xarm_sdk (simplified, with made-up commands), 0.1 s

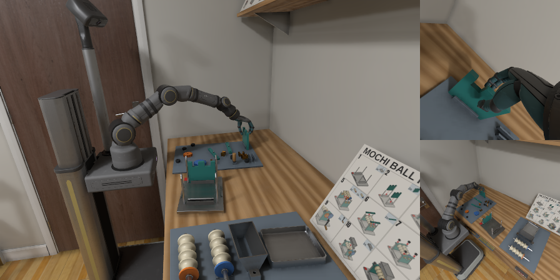R 676 198 914, 11 0 -99, 99 -4 11, 30, tips 13 18 105, 20 60 106, 6 61 105. Base. Camera 340 -1075 1391, 10 93 -37, 99 -12 -5
arm.set_servo_cartesian([676.1, 197.8, 914.0, 173.9, -0.3, 87.7])
arm.set_gripper_position(315)
arm.move_thumb(12.7, 18.0, 104.8)
arm.move_index(20.2, 60.4, 105.7)
arm.move_middle(5.8, 60.6, 105.3)
base.move(0.0, 0.0, 0.0)

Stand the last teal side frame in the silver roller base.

arm.set_servo_cartesian([676.1, 197.8, 913.9, 173.9, -0.3, 87.6])
arm.set_gripper_position(296)
arm.move_thumb(12.8, 20.4, 104.7)
arm.move_index(20.2, 58.4, 105.7)
arm.move_middle(5.8, 59.1, 105.3)
base.move(0.1, 0.1, 0.0)
